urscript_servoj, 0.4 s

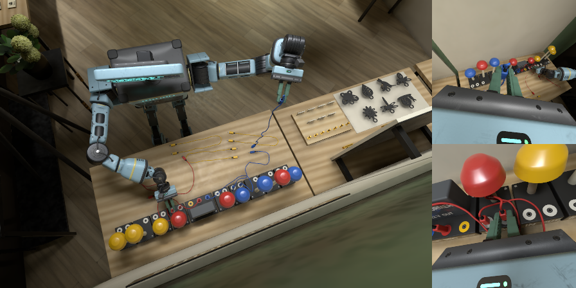R joints 113 17 -114 84 29 -53 94, 686 -59 859, 79 9 -60, 12 -99 0, 13. L joints 151 74 -58 82 102 -98 -5, 438 497 1392, 78 -34 -53, -40 -92 -1, 13. Torso joints 410. Base. Camera 848 85 2208, -33 13 -94, 24 97 5
servoj([1.9793, 0.3027, -1.9845, 1.4700, 0.4987, -0.9212, 1.6486]) # right
rq_move(225) # right
servoj([2.6361, 1.2904, -1.0115, 1.4232, 1.7844, -1.7165, -0.0806]) # left
rq_move(225) # left
set_torso([0.410])
set_base([0.000, 0.000, 0.0000])

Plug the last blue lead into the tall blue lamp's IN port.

servoj([1.9363, 0.2849, -1.9873, 1.4167, 0.5115, -0.8891, 1.6339]) # right
rq_move(255) # right
servoj([2.6337, 1.2841, -1.0140, 1.4139, 1.7809, -1.7134, -0.0852]) # left
rq_move(255) # left
